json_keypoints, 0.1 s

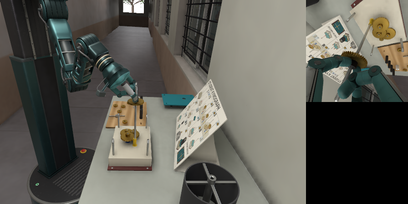R 577 -79 270, 33 45 -83, -86 50 -7, 21, tips 0 -21 144, -19 -11 99, -12 7 153. Base. Camera 954 -629 586, -42 80 -44, 87 49 6
{"arm": {"points": [536.9, -132.7, 370.0, 594.6, -89.4, 271.9, 558.8, -68.6, 268.9], "thumb": [0.0, -21.5, 144.1], "index": [-18.7, -10.8, 99.3], "middle": [-12.3, 7.1, 152.6]}, "base": [0.0, 0.0, 0.000]}

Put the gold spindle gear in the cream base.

{"arm": {"points": [536.9, -133.3, 341.2, 588.7, -86.8, 242.5, 565.4, -73.2, 240.4], "thumb": [0.0, -12.6, 139.2], "index": [-18.6, -10.3, 99.5], "middle": [1.1, 0.0, 145.0]}, "base": [0.1, 0.0, 0.000]}
